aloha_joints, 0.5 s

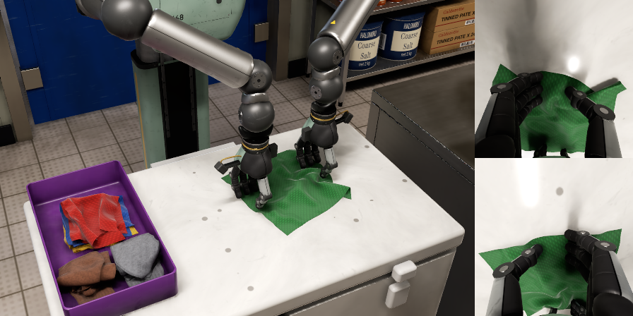R joints 106 7 -125 86 -59 20 -17, 550 -40 870, -4 0 -100, -99 -10 4, 36, tips 0 -28 145, 23 26 147, 0 26 147, -23 26 147. L joints 105 28 -121 101 -65 10 -13, 518 155 870, -3 1 -100, 100 9 -3, 35, tips 0 27 145, 23 -26 146, 0 -26 147, -23 -26 146. Torso joints 717. Base. Camera 1491 -527 1780, -72 34 -60, 43 90 0
[1.825, 0.481, -2.104, 1.759, -1.143, 0.168, -0.234, 0.28, 0.000, 0.027, 0.145, 0.023, -0.026, 0.146, 0.000, -0.026, 0.147, -0.023, -0.026, 0.146, 1.849, 0.127, -2.182, 1.499, -1.022, 0.345, -0.299, 0.29, 0.000, -0.028, 0.145, 0.023, 0.026, 0.147, 0.000, 0.026, 0.147, -0.023, 0.026, 0.147, 0.717, 0.000, 0.000, 0.000]

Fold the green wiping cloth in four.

[1.818, 0.480, -2.107, 1.753, -1.139, 0.165, -0.238, 0.26, 0.000, 0.026, 0.145, 0.023, -0.025, 0.146, 0.000, -0.025, 0.147, -0.023, -0.025, 0.146, 1.841, 0.125, -2.185, 1.492, -1.019, 0.343, -0.302, 0.26, 0.000, -0.025, 0.144, 0.023, 0.024, 0.147, 0.000, 0.024, 0.146, -0.023, 0.024, 0.147, 0.717, 0.000, 0.000, 0.000]
